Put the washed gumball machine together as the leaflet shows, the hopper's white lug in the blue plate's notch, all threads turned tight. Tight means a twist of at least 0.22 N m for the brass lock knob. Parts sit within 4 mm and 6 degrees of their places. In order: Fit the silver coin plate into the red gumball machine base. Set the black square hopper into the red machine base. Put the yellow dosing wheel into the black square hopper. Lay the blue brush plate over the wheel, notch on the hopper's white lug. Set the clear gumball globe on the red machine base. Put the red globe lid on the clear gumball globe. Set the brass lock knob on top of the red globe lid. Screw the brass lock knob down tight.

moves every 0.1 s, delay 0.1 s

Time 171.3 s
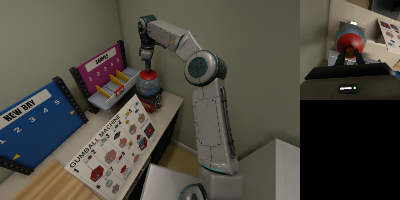C549 R497615409500600500475500403031e541559333 E515549

hold
hold
R501499500500501500515
hold
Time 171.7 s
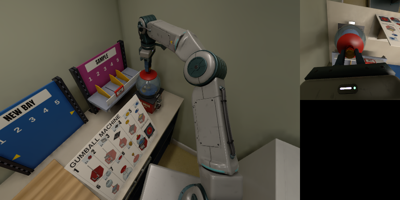C549 R497615409500600500468500405032e541559332 E515549

hold
hold
R500498499
R500490498
R501482496
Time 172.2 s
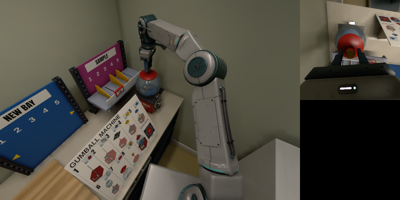C549 R497614409500600500468500405046e541558332 E515549

R502480491503500501500
R505483485507500502500
R508488477511500503500e531460465
R509492472514500504500
